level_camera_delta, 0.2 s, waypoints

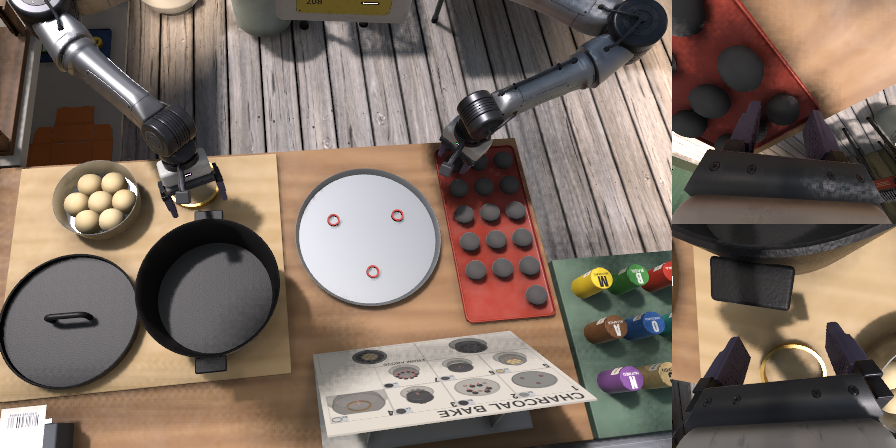R -227 986 438, 17 91 -38, -92 0 -40, 94. L 341 1027 578, 0 100 0, -72 0 70, 54. Base. Camera 1075, 6 93 37, 100 -6 0

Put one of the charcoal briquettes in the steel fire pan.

R500500500 L500520501
